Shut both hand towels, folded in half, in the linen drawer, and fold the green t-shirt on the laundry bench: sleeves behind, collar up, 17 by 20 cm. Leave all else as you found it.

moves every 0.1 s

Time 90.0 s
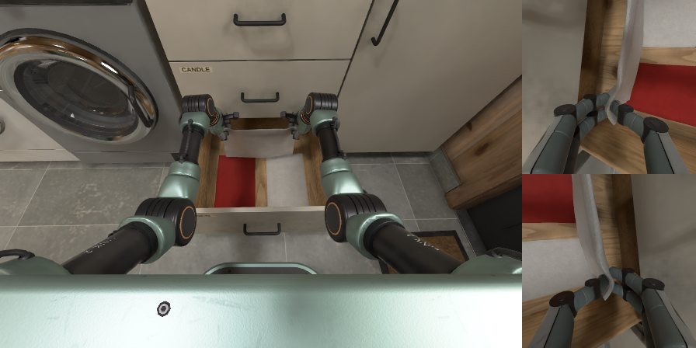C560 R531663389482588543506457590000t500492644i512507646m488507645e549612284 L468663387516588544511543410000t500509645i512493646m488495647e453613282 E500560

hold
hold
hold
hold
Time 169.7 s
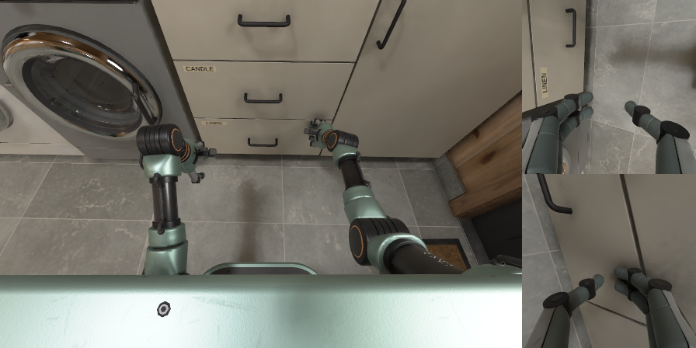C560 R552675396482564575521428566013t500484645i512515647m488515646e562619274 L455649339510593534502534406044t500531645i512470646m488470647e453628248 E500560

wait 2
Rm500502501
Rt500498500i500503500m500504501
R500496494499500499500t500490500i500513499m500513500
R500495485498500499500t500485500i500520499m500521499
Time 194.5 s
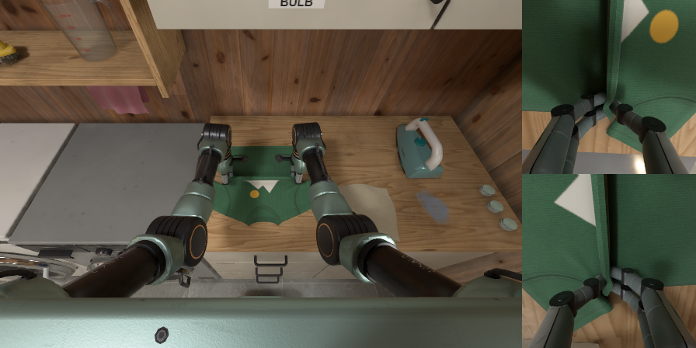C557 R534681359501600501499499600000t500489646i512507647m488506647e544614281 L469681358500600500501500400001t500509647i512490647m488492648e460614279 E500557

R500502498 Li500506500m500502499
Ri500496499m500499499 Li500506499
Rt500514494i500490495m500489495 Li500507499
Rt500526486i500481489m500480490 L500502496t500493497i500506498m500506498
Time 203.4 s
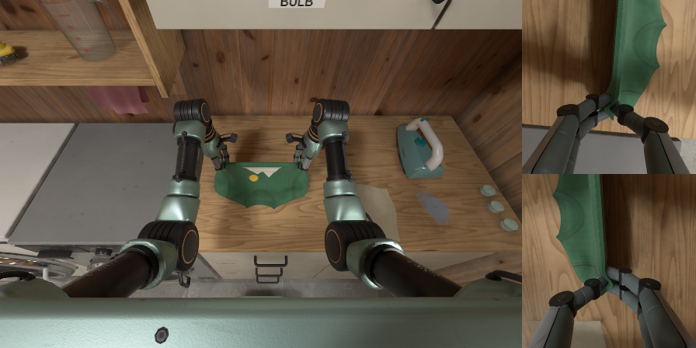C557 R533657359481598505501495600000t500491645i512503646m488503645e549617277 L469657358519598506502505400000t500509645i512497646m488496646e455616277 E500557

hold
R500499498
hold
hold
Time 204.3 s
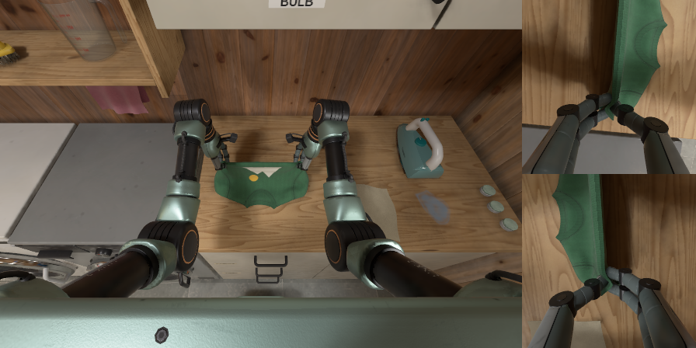C557 R533657359481598505501495600000t500491645i512503646m488503645e549617277 L469657358519598506502506400000t500509645i512497646m488495646e455616277 E500557

R500505507 L500505507499500501500
R500508510499499498500 L500508510499500502500
R500509512499499498500 L500509512499501502500
R500510512500500498500 L501510511499501502500
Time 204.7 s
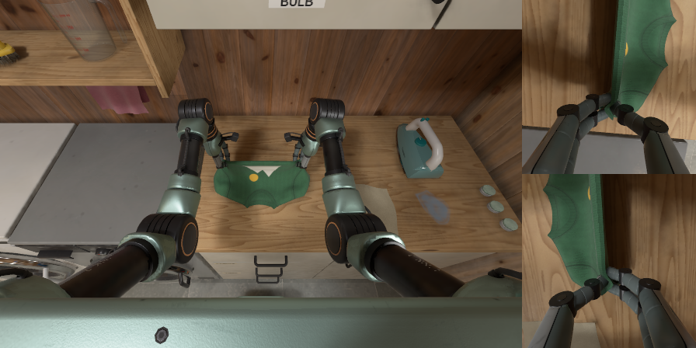C557 R533661363483598504500496600000t500491645i512503646m488503645e549614281 L469660362517598504502504400000t500509645i512497646m488495646e455614280 E500557

R500510512500500497500 L501510512499500502500
R500510511 L501510511
R500508512500500498500 L500509511500500502500
R500508510500500498500 L500508510500500502500
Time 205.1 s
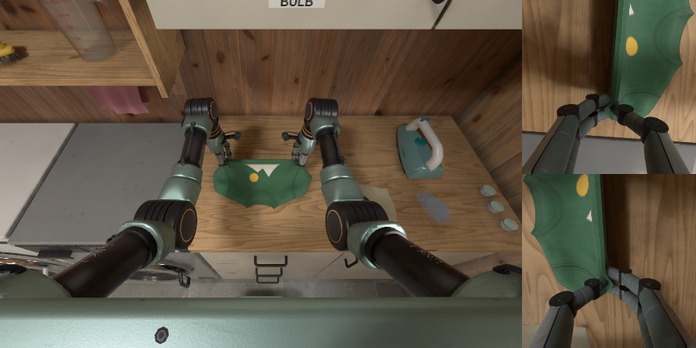C557 R533665368486599503500496600000t500491645i512503646m488503645e549610286 L469665367514599503502503400000t500509645i512497646m488495646e454609286 E500557

R500506508500500498500 L501506508500500502500
R500503504 L500503504500500501500
hold
hold
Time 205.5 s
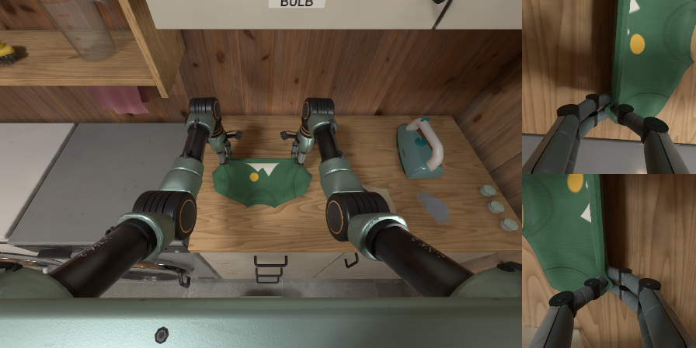C557 R533667371488599503500497600000t500491645i512503646m488503645e549607289 L469667370513599502502502400000t500509645i512497646m488495646e454606288 E500557

hold
R500499498
hold
hold
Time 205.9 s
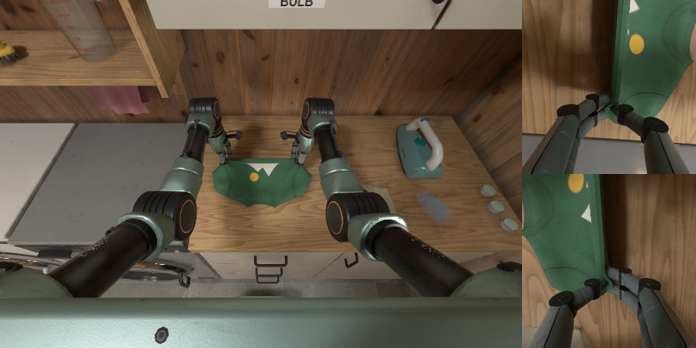C557 R533667371488599503500497600000t500491645i512503646m488503645e549607289 L469667370513599502502502400000t500509645i512497646m488495646e454606289 E500557

L500500498
hold
L500499498
hold
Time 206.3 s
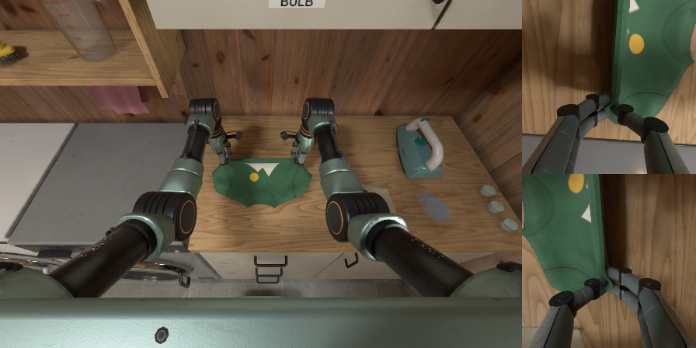C557 R533667371488599503500497600000t500491645i512503646m488503645e549607289 L469667370513599502502502400000t500509645i512497646m488495646e454607288 E500557

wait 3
L500498498
hold
R500498499e500504503 Le500504503
Re500509502 L500498499e500508503
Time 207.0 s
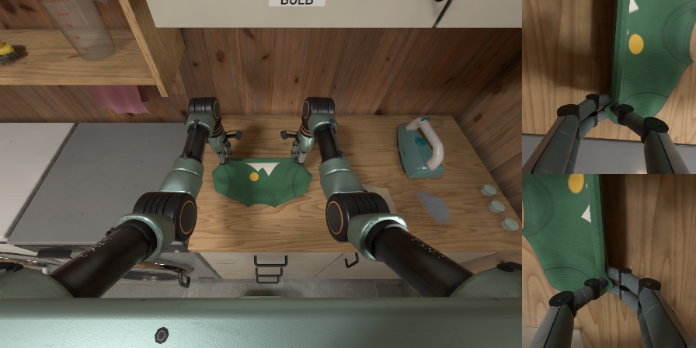C557 R533666371488599503500497600000t500491645i512503646m488503645e549606289 L469666370513599502502502400000t500509645i512497646m488495646e454606288 E500557

Re499512502 Le500511503
Re499512503 Le500512503
R500498498e499514503 Le500514503
Re499516504 Le500516504
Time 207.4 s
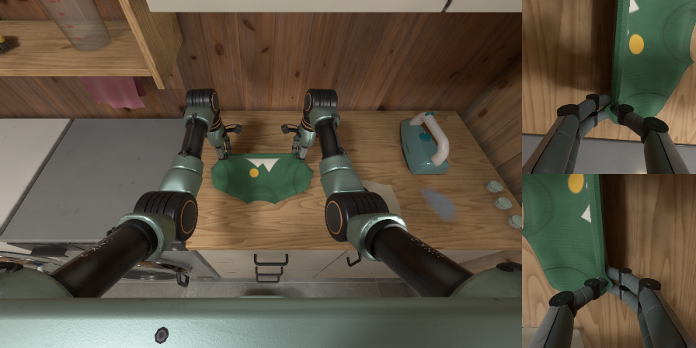C557 R533659371488599503500496600000t500491645i512503646m488503645e548606289 L469659370513599503502502400000t500509645i512497646m488495646e455605288 E500557

Re499516504 Le501516504
Re499516505 Le500516505
Re499516505 Le500516505
Re499515506 Le500515506
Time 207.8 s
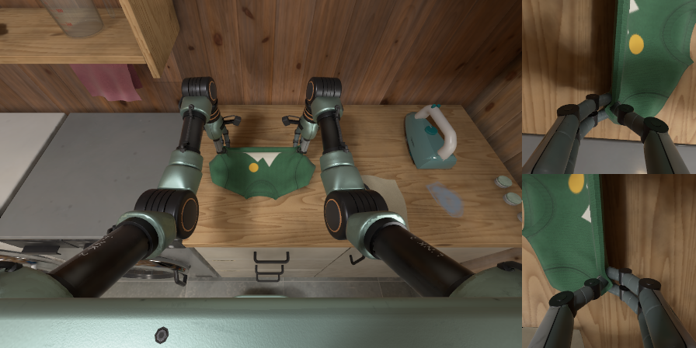C557 R533650371488599503500496600000t500491645i512503646m488503645e548605290 L469650370513599503502502400000t500509645i512497646m488495646e455604289 E500557

Re499515506 Le500515506
Re500514506 Le500514506
Re500514506 Le500515506
R500499499e500512506 Le500512506
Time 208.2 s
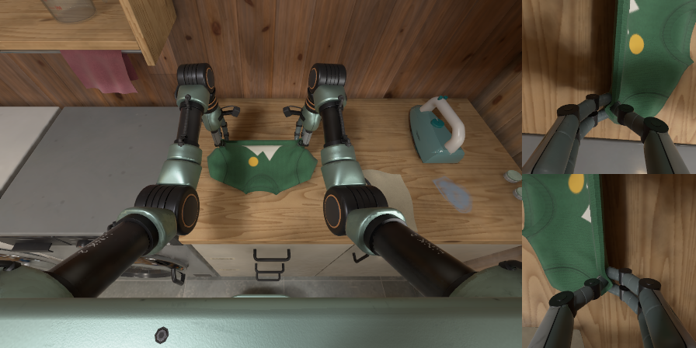C557 R533641371488599503499496600000t500491645i512503646m488503645e547603291 L469641370513599503502502400000t500509645i512497646m488495646e456603291 E500557

Re500509505 Le500509505
Re500506505 L500499499e499506504
L500500498e499504503
R500500499 Le499501503
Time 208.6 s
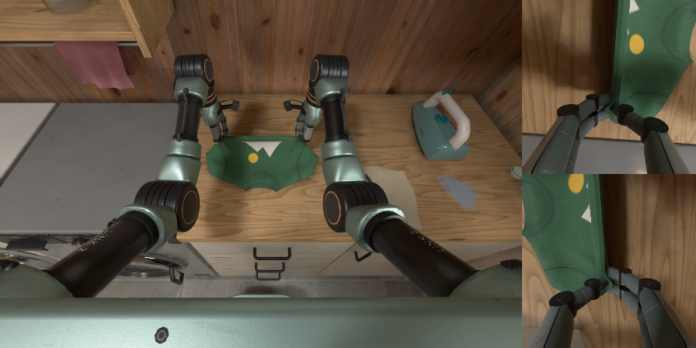C557 R533637371488599503500496600000t500491645i512503646m488503645e547603292 L469637370513599503502502400000t500509645i512497646m488495646e456602292 E500557

hold
hold
hold
hold
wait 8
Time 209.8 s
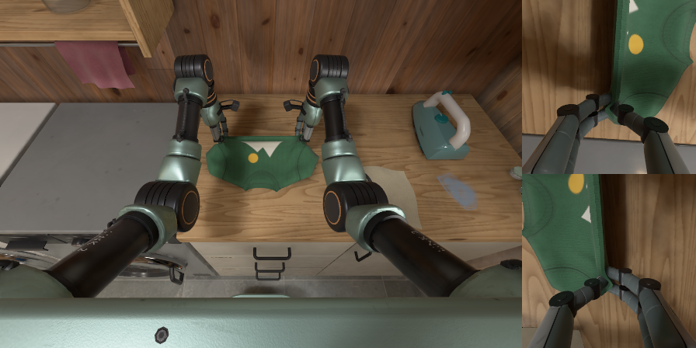C557 R533637371488599503500497600000t500491645i512503646m488503645e547603293 L469637370513599502502502400000t500509645i512497646m488495646e456602292 E500557

hold
hold
hold
hold
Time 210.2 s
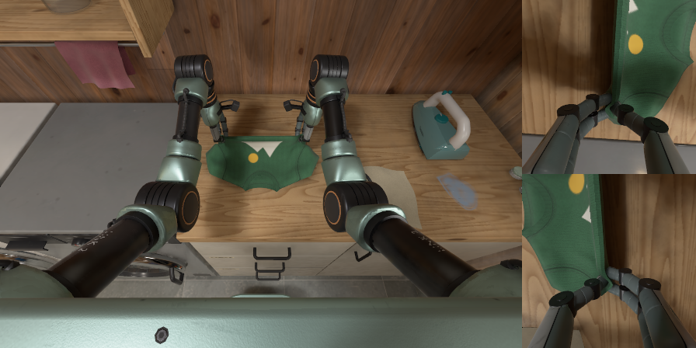C557 R533637371488599503500497600000t500491645i512503646m488503645e547603293 L469637370513599502502502400000t500509645i512497646m488495646e456603292 E500557

hold
hold
hold
hold
hold
hold
hold
L500499499
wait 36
R501502501 L499502502
R501506504 L499505505
R500508506 L500508507500500501500
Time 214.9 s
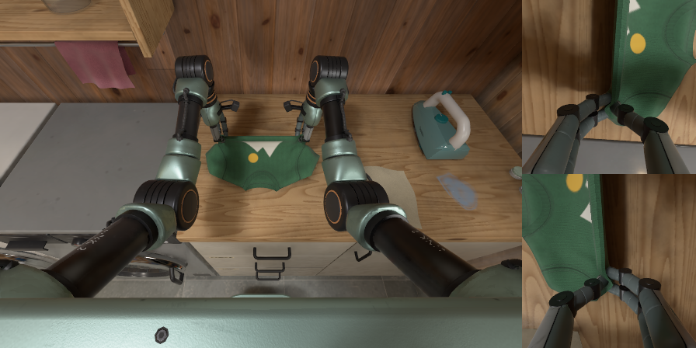C557 R533639372488599503500497600000t500491645i512503646m488503645e547602293 L469639371513599502502502400000t500509645i512497646m488495646e456602293 E500557

R500508508500500499500 L500508508
R500508509 L500508510501500501500
R500508510 L499508510
R500508510 L499508511501500501500
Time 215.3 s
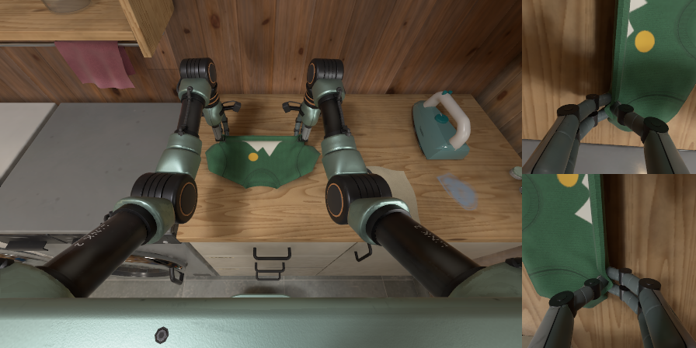C557 R533643376489599503499497600000t500491645i512503646m488503645e548599296 L469643375511599503501502400000t500509645i512497646m488495646e455599295 E500557

R500508511501500499500 L499508511501500501500
R500508512 L500507512502500501500
R500506512502500500500 L500506512502500500500
R500504511 L500505512502500500500
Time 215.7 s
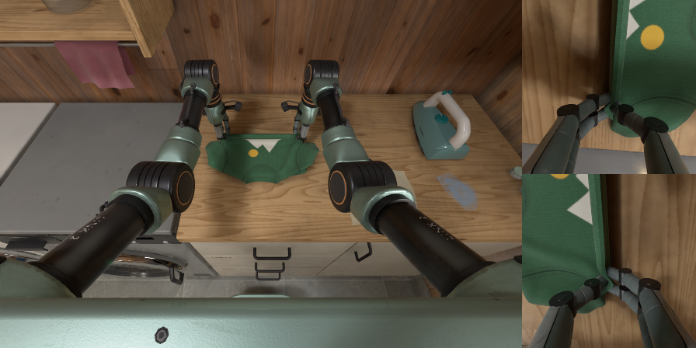C557 R533646381490599503499496600000t500491645i512503646m488503645e549594300 L469646380510599504501504400000t500509645i512497646m488495646e454594299 E500557

R500504510502500500500 L500504510502500500500
R500503509502500500500 L500503509502500500500
R501502508502500500500 L500502508502500500500
R501501504 L500501504
